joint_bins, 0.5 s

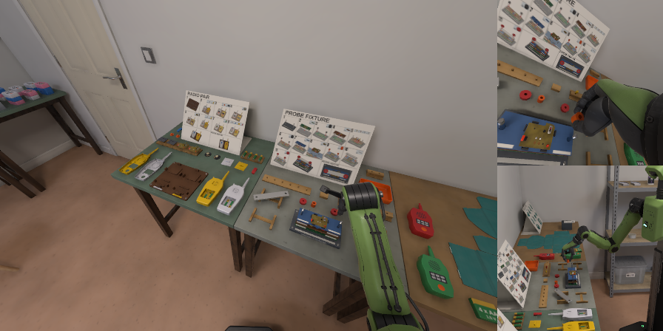R joints 14 23 114 -99 39, 508 -320 135, 0 0 -100, 79 -62 0, 11, tips 15 34 124, 23 60 125, 6 60 125, -10 41 57. Torso joints 719. Base. Camera 132 1 699, 73 2 -69, 2 -100 0

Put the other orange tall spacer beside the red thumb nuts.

151 109 45 200 91 1 128 128 128 128 128 128 128 128 128 128 128 128 128 128 128 128
